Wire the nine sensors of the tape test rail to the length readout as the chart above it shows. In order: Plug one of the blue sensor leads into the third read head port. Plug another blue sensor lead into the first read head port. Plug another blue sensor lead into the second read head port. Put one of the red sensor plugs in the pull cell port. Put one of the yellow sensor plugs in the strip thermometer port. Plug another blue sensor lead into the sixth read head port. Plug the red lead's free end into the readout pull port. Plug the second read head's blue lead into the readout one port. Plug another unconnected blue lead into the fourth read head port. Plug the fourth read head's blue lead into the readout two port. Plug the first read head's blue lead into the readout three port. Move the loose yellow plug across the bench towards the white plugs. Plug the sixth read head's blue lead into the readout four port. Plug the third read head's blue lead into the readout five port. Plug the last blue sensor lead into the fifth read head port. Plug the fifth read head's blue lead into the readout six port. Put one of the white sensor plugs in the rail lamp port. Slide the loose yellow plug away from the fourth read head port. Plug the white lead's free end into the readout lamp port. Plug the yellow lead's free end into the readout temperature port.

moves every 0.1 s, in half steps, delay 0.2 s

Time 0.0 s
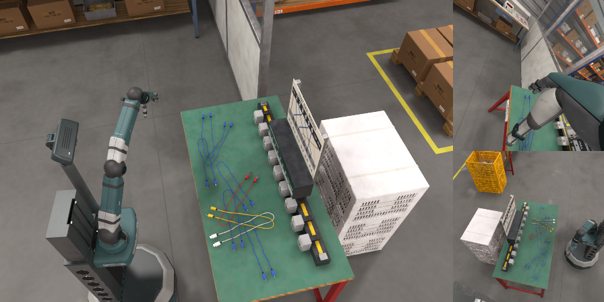C552 R389864607499600500531500595096t515488623i521606624m504606625e361858506

hold
Rm500498500
Ri498500500m500481499
Ri496500500m500456485
Ri495500500m501445462
Rm502458456
Ri498500500m502481468
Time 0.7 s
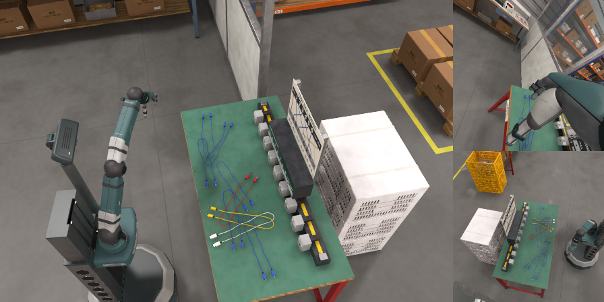C552 R389864607499600500531500595076t515488623i517605624m505553600e361858506

Rm501495486
Rm501499494
Rm500500496
R500496500m500500497
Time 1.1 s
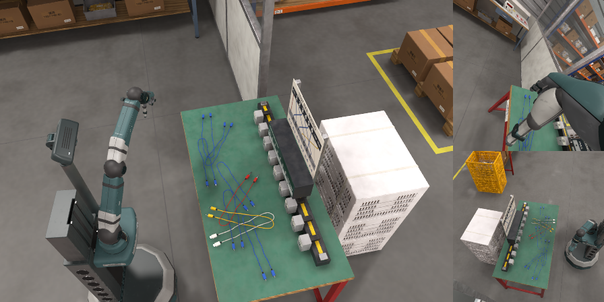C552 R389864607499600500531500595072t515488623i516605624m506543578e361858506

R500486500e500486500
R500474500m500500499e500470497
R500460497e499458499
R500450500e503464506
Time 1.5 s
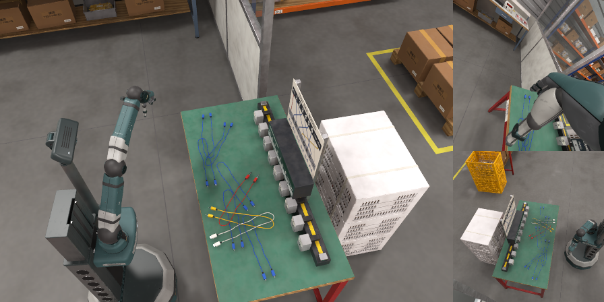C552 R389860607499600500531500595072t515488623i516605624m506543575e361855506

R500446500e504466513
R500452500e503464509
R500456500e501460501
R500458500e500456500
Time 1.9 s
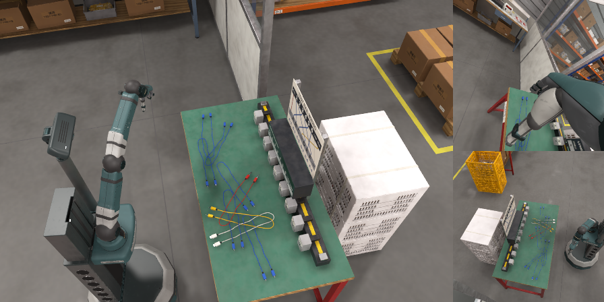C552 R389849607499600500531500595072t515488623i516605624m506543574e362848508

R500456500e499456499
R500456500e499456499
R501454499e500456500
R501456499e499454499
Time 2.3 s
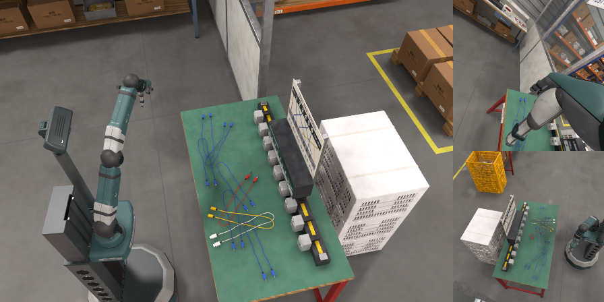C552 R389840607499600500531500595072t515488623i516605624m506543574e362838508

R500454500e500456500
R499454499e500456500
R499458499e499456499
R500460500e499456496
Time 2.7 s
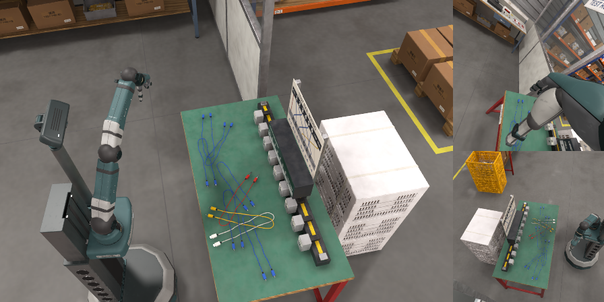C552 R389831607499600500531500595072t515488623i516605624m506543574e362829508

R500466500e496448487
R500480500e495456486
Re497480491
hold
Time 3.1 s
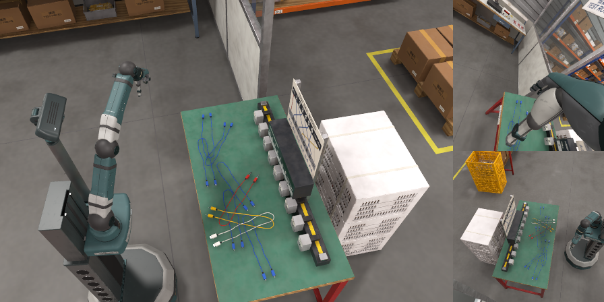C552 R389825607499600500531500595072t515488623i516605624m506543574e361819506

hold
hold
R503508477494496497500t500502501i500498501
R509522455487492495500t500512501i499489501
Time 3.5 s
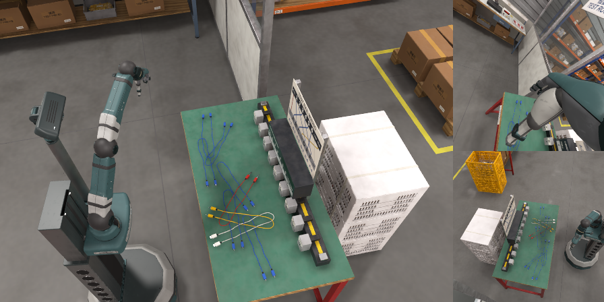C552 R389825607499600500531500595072t515488623i516605624m506543574e361819506

R513534430482488493500i499489501
R514544414476484492500t500512501i500486501
R516548407475482494500t500507499i500488500
R517548406475482494500t500506499i500488500
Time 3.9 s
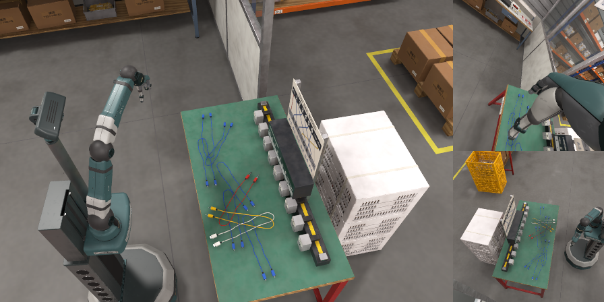C552 R391832594505599488523510597053t515500626i515593625m506543574e359811494

R519548404475482497500t500509500i500489500
R519550404475482497500t500511500i500488500
R519550407475482499500t500510500i500488500
R520550406475482499500t500509500i500495500
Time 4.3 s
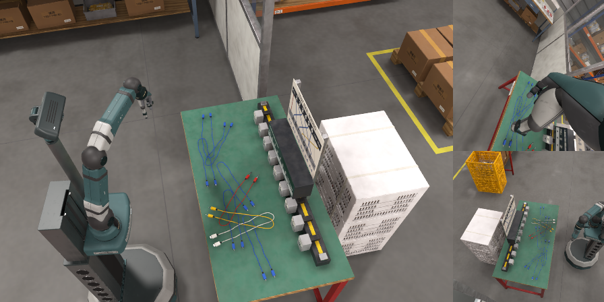C552 R396844571512595470509529595033t515511625i515576626m506543574e356806481

R520548406476482501500t500509500i500495500
R522550404476482504500t500509500
R520550406477484505500t500506499i501489498m500500499
R520550406479486507500t500504500i500499500m500501500
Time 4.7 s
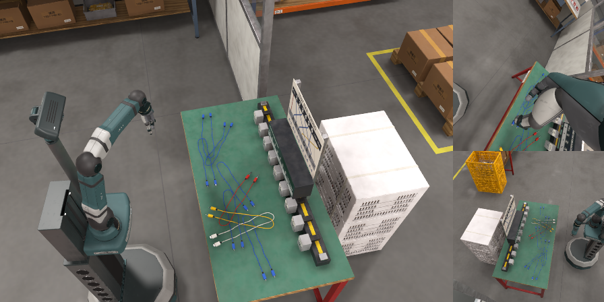C552 R400853553516589458498543590021t515521625i515570626m506543574e354804471

R520548406480486508500t501509498i501492498m500500499
R522548404480488511500t500501500i499504501m500500501
R522550404481488512500
R520550406483490514500
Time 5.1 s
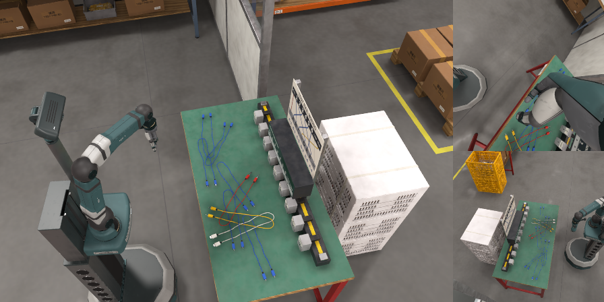C552 R404863532516583447487555582011t516528624i516564624m506544574e351803465

R520550406484492515500
R522550404486494517500
R522550407487496518500
R520550406490498518500
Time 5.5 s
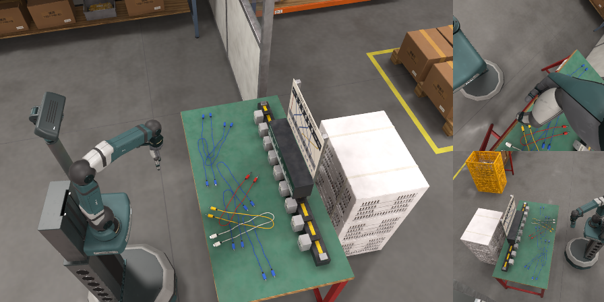C552 R409875509511577437474563573016t515525624i515568626m506544575e351802462

R519550407491498520500
R519548410492500521500
R520548411495502521500
R522550410497504523500
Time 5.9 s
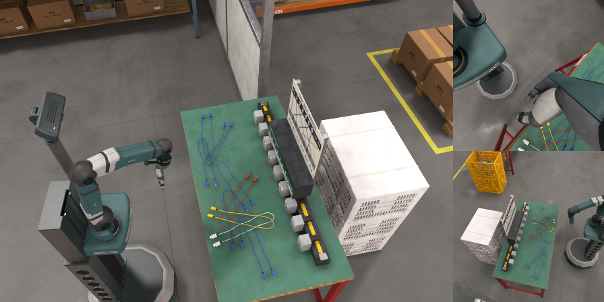C552 R414886488501574433465563569016t515525624i515569626m506544575e354803462

R522550410500506523500
R520550411502508523500
R520548411505508523500
R522548410508508523500
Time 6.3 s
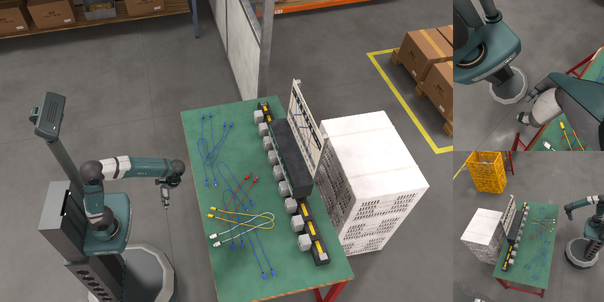C552 R418895470487573433458557571016t515525624i515569626m506544575e363804462

R524550410509510521500
R524550413511510520500
R521542424511508517500
R518534438511506514500
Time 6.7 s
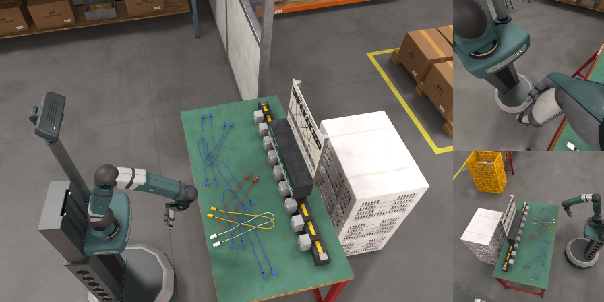C552 R422906450470574440455545577016t515525624i515569626m506544575e378808458

R512524458508504509500
R509516475506502506500
R506508489
R503504497
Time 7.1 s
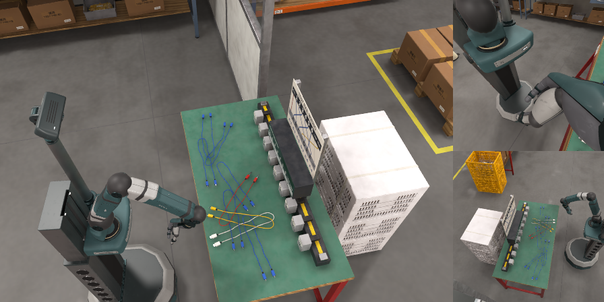C552 R424911440462575446454535581016t515525624i515569626m506544575e387813453

R503502500500500500500
hold
hold
hold
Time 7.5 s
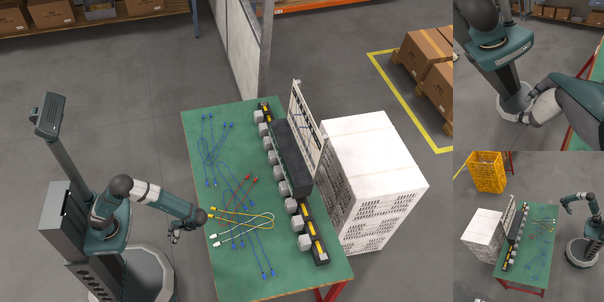C552 R425912439462575446454535582016t515525624i515569626m506544575e388814452

B501500500
B507500500
B519500500
B534500500
B546500500
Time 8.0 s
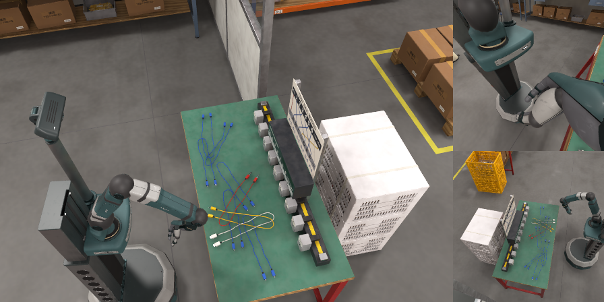C552 R427911439462575446454535582016t515525624i515569626m506544575e392813453

B555500500
B561500500
B563500500
B562500500
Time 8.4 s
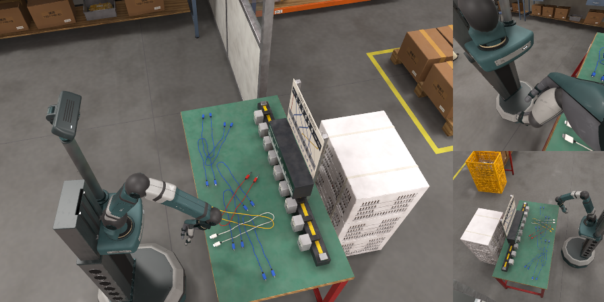C552 R450912441462575446454535582016t515525624i515569626m506544575e414813454

B557500501
B549500501
B538500500
B525500500
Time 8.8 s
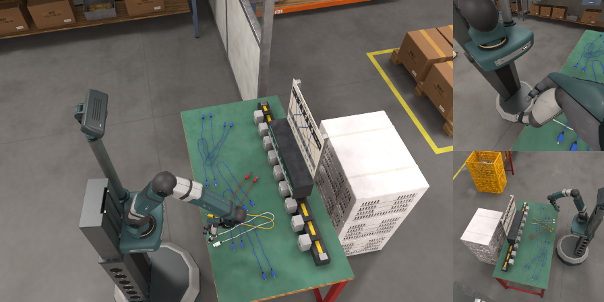C552 R472912442462575446454535582016t515525624i515569626m506544575e438814455

hold
B502500504
B499500510
B499500519
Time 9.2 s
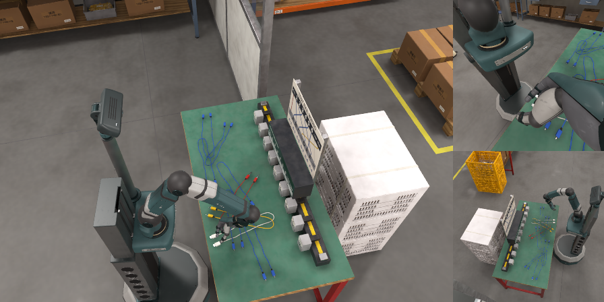C552 R481912443462575446454535581016t515525624i515569626m506544575e444814456

B500500527
B500500535
R500500503 B500500543
B500500549
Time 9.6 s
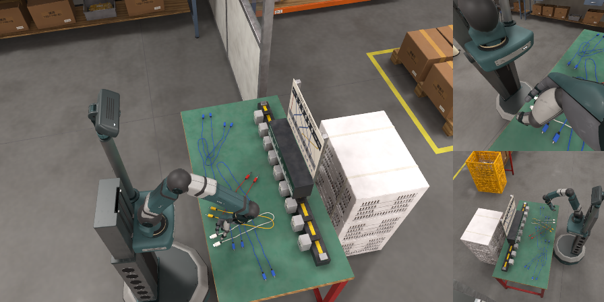C552 R482912450466575444448535578016t515525624i515569626m506544575e444814460

B500500556
B500500561
B500500567
B500500572
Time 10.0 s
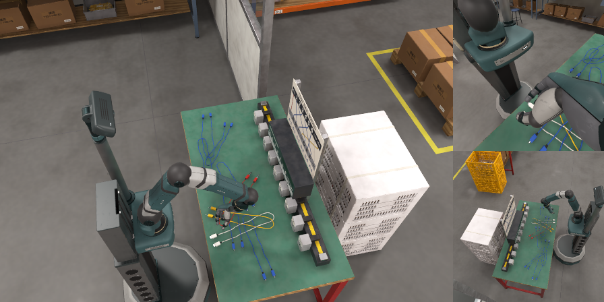C552 R482912465476575439436535568016t515525624i515569626m506544575e443814469

B500500576
B500500580
B500500582
B500500585
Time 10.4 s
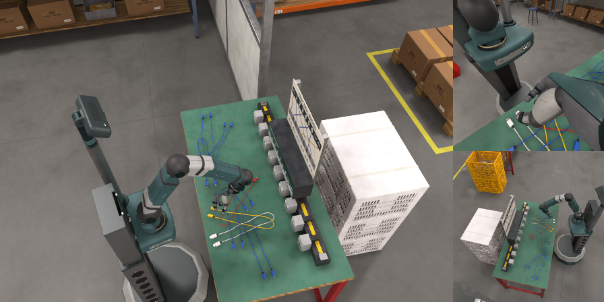C552 R478912486490575435423535553016t515525624i515569626m506544575e440814481

B500500586
B500500587
B500500586
B500500585
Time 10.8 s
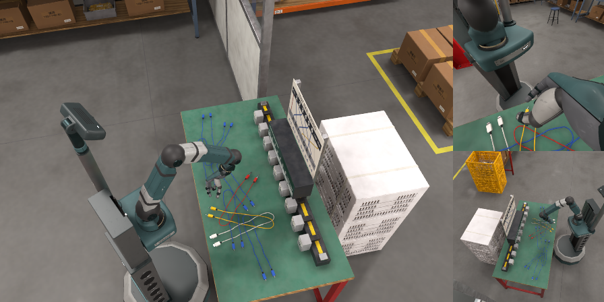C552 R469912508506575434412535532016t515525624i515569626m506544575e433814494

B500500584
B500500582
B500500579
B500500575
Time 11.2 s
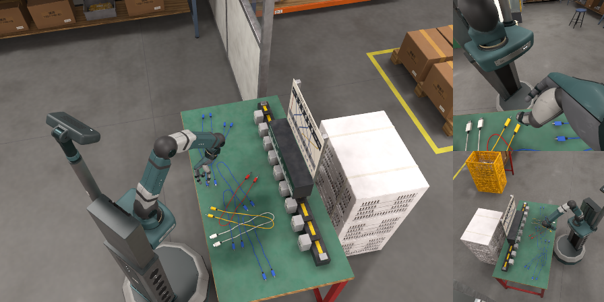C552 R456912524520575437407535512016t515525624i515569626m506544575e423814504

B500500570
B500500564
B500500558
B500500553
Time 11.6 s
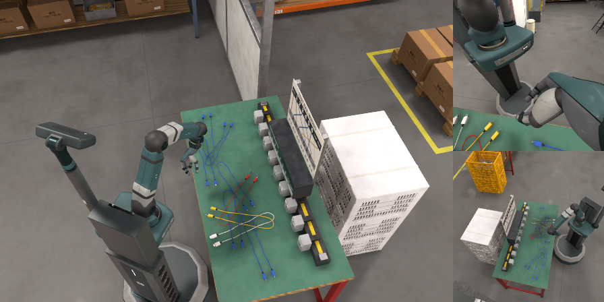C552 R439912539534575444407535490016t515525624i515569626m506544575e413814511

B500500547
B500500539
B500500531
R501500499 B500500523
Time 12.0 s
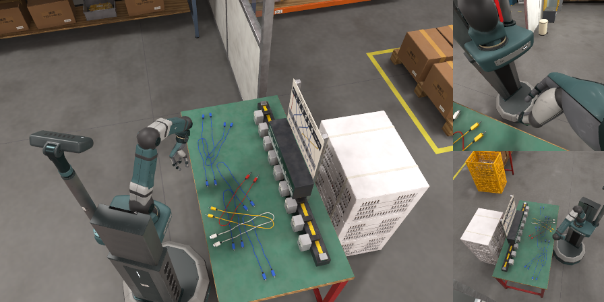C552 R427912546542575449409535477016t515525624i515569626m506544575e405814514

B500500516
hold
hold
hold
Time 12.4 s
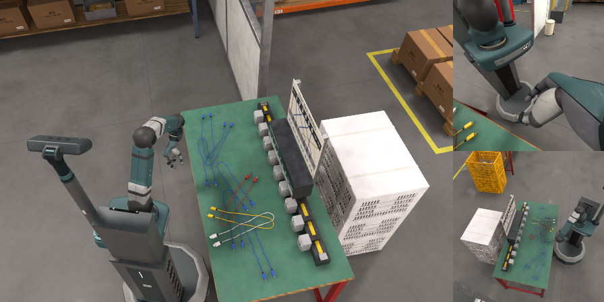C552 R423912547544575451410535473016t515525624i515569626m506544575e402813515

R520510506498502504500 B500500500
R541522511496504507500
R565536518494506511500
R577544523494506514500
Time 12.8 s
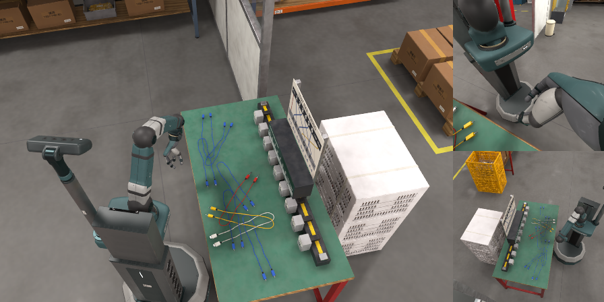C552 R426913548543576450410533473016t515525624i515569626m506544575e406816518

R583548526495506515500
R583550526495506515500
R582548524495504515500
R580548526497502517500
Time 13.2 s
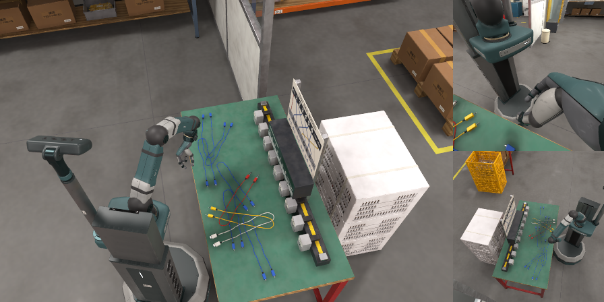C552 R442922553532577445405522476016t515525624i515569626m506544575e419829528

R581548527497502517500
R579550527497502517500
R574558526498500516500
R563566523500500514500
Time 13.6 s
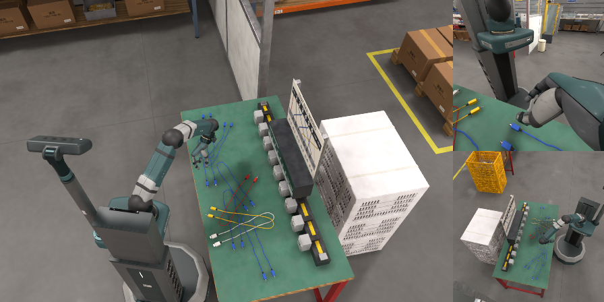C552 R461934558519579441403507479016t515525624i515569626m506544575e434848535

R541568516500498508500
R517562509501498504500
R503546506
R498530504
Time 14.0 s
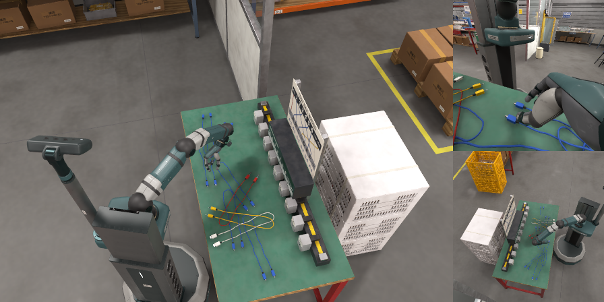C552 R471946561513580441402500479016t515525624i515569626m506544575e441869539

R497518503
hold
R500502500
hold
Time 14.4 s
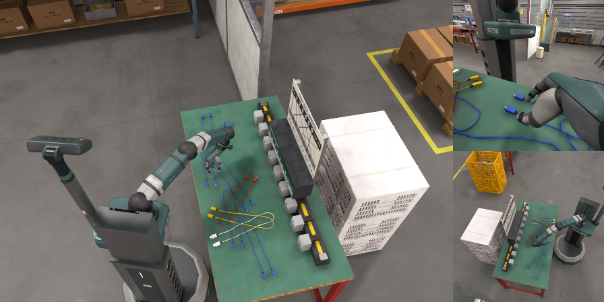C552 R471952562513580441402500478016t515525624i515569626m506544575e441872540

R500502500
hold
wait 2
R502506484496506498500
R502512470493510498500
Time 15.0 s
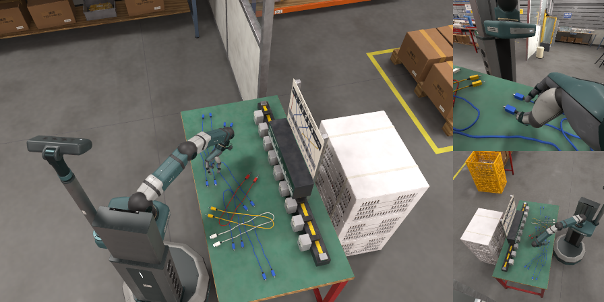C552 R471952562513580441402500478016t515525624i515569626m506544575e441872540

R505520462490512498500
R505526465490512498500
R503530475493508498500
R502528487497504500500
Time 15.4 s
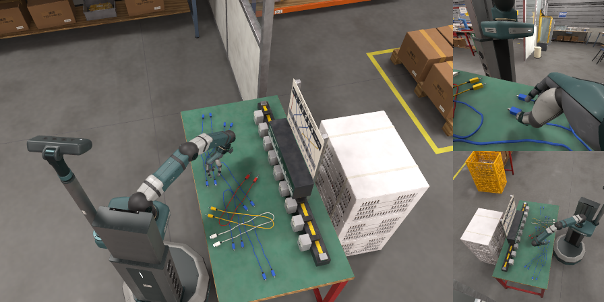C552 R472956555509576436401500486016t515525624i515569626m506544575e444873537

R499524496
R500518500
R500510500
R500506500
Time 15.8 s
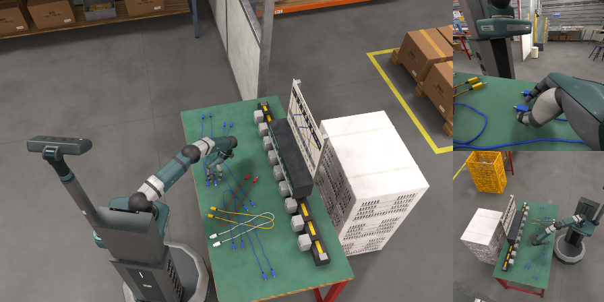C552 R472960553508575434401500488016t515525624i515569626m506544575e445877537

R500504500
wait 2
Rt499505500i500494500
hold
Ri500493500
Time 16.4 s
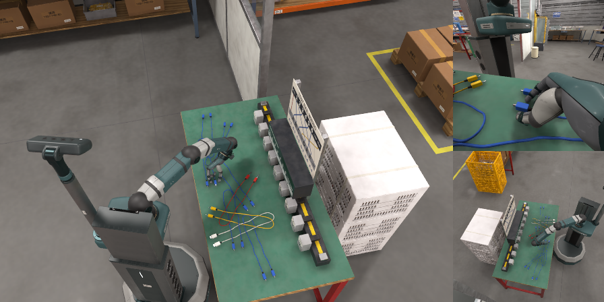C552 R472961553508575434401500488016t516525624i515568626m506544575e445877537

Rt499505500i500493500
Ri500493500
Rt499504500i500492499
Rt499505500i501492499
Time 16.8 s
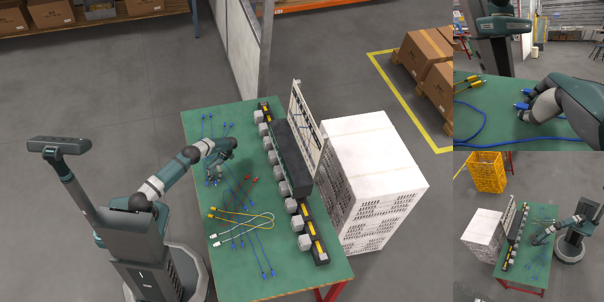C552 R472961553508575434401500488006t516531625i516561626m506544575e445877537

Rt500501500i501496499
Rt500513496i502485495m500500498
Rt502525490i505474488m500500497
Rt503533484i507467482m500500497
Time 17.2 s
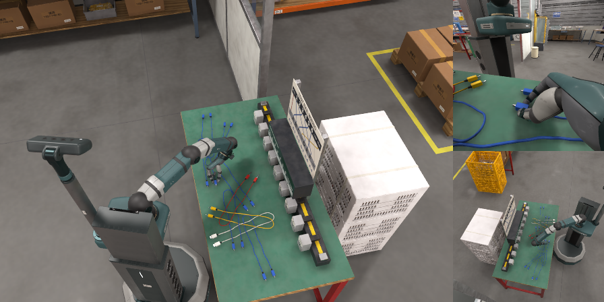C552 R472961553508575434401500488003t516532625i516558626m506544575e445877537

Ri507468482m500500497
Rt503533485i507467482m500500497
Rm500500497
Rm500500497
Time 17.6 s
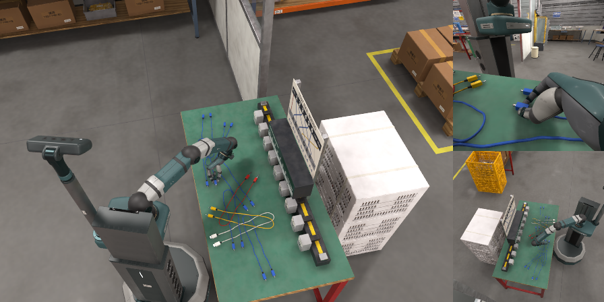C552 R472962553508575434401500488001t516534624i516556626m506544570e445877537

hold
Rm500500497
R500488500
R500462500m500500497
R501428501497504494500t502530486i506469484m500500497
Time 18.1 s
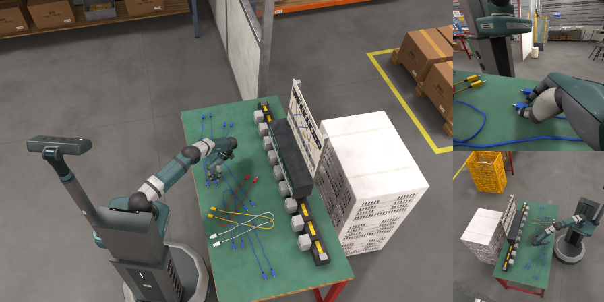C552 R472961553508575434401500488001t516534624i516556626m506544566e445877537

R504402502495512486500t501523491i504476489
R513406502489522474500t500515495i503483494m500501498
R520434503485536462500t501519493i503480491
R524464505483544456500t502522492i503476489
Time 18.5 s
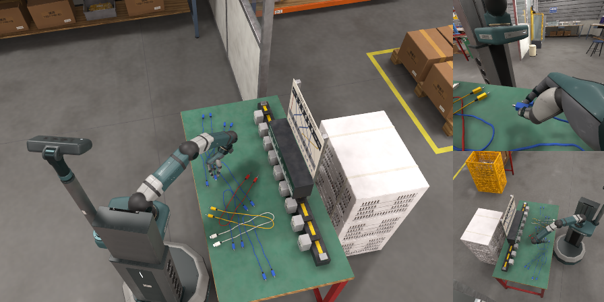C552 R474942553510571430401513499002t515534624i517557626m506545563e444863535

R525480503481548454500t503525490i504473487
R525488503483550456500t504528488i505470485
R525492503484550457500t504522492i504477490
R525494503485550459500t503516495i502483494
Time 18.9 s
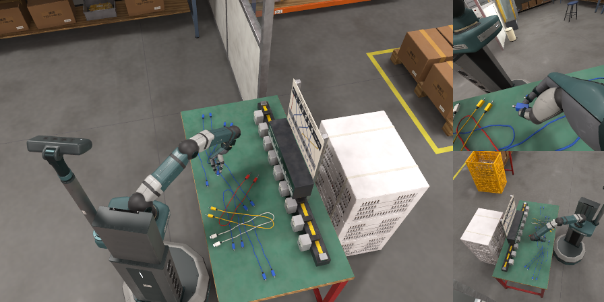C552 R478937554506560420413543525002t515534624i516556626m507545563e445860532

R527494502487552460500
R527496502488554462500i503483493
R527496502489556463500
R528496501489558463500t503518494i503481492
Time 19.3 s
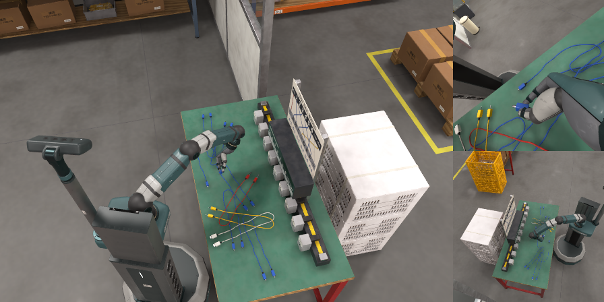C552 R483936555488551415448570550003t515533624i516556626m507545563e447858529

R528494501489558466500
R527494499491558467500t504522492i504479491
R527496499492560469500t504520493i504480492
R527494499494560470500t503522492i504479491
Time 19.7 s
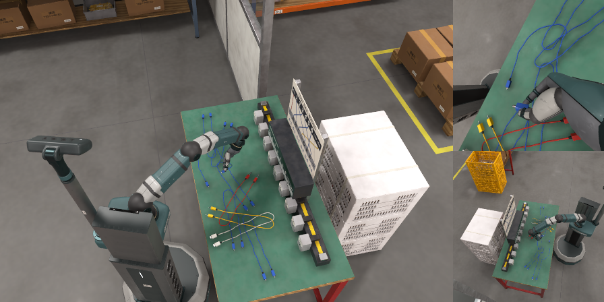C552 R488935555465551422491581557002t515533624i516556626m507545563e449855525

R526494498495560472500t504525490i505476489
R526492498495562472500t504528489i506473487
R526490498496562473500t504531486i506470484
R524490496499558476500t505533484i507467482
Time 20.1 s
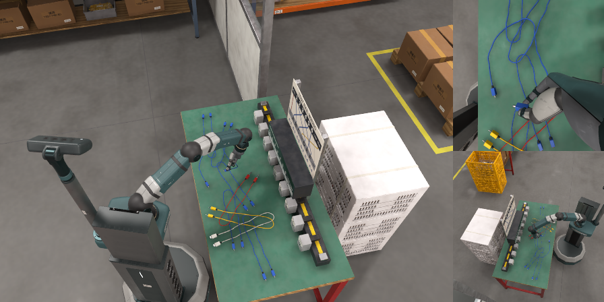C552 R493934555445558440533581548002t516534624i516556626m507545563e449849521

R518492496500550480500t504530486i506469484
R514492497500538486500t503523491i504476489m500500499
R508494500502526490500t503515495i503483494
R504496502502516493500
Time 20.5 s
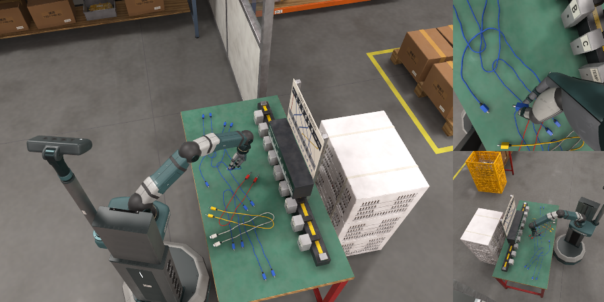C552 R497932555436565459555576534002t516534624i517556626m507545562e448843516

hold
R500500500500502500500i502482493m500500501
R500500500500502500500
hold
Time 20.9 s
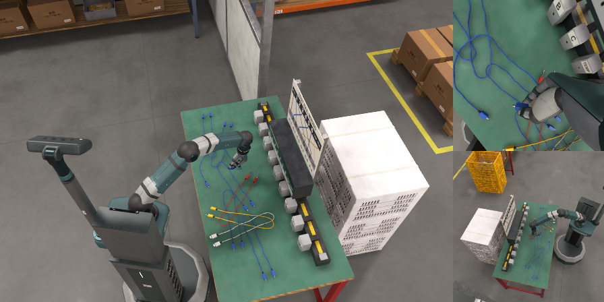C552 R497932556436567464560574531002t516534624i517557627m507545562e448842515

hold
R500500500
hold
hold
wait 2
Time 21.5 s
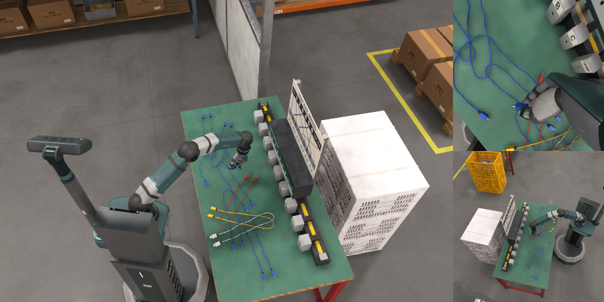C552 R497932556436567464560574530002t516534624i517557626m507545563e448841515

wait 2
B504500500
B516500500
B533500500
B546500500
B551500500
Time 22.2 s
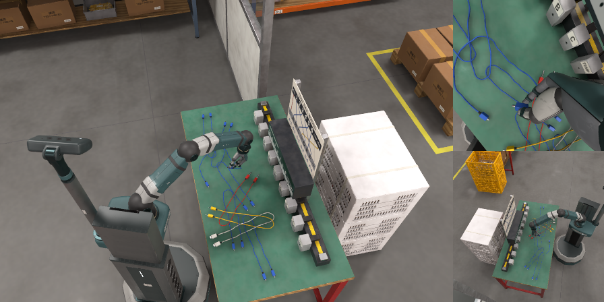C552 R498932562436568464560574530002t516534624i517557626m507545563e449841522

B547500500
B537500500
B521500500
hold
